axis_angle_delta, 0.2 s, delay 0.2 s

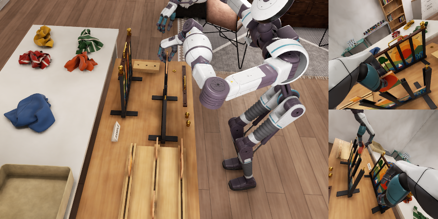R 619 -381 436, 12 11 -99, 73 67 17, 41, tips 21 27 153, 30 88 155, 6 88 154. L 650 -54 425, 4 -5 -100, -99 12 -5, 3, tips 21 -46 153, 29 -68 155, 6 -69 154. Base. Camera 884 1495 1453, -11 -73 -67, -99 11 4

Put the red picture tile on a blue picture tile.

right position: 0.0 0.0 0.0; gripper: 4.1; thumb: 0.0 0.0 0.0; index: 0.0 0.0 0.0; middle: 0.0 0.0 0.1
left position: -0.1 -0.6 -1.4; rotation: 0.97 -0.24 -0.01 2.2; gripper: 0.0; thumb: 0.2 -1.9 -0.7; index: -0.1 1.4 -0.5; middle: 0.0 0.5 -0.2
base: 0.0 0.0 0.0
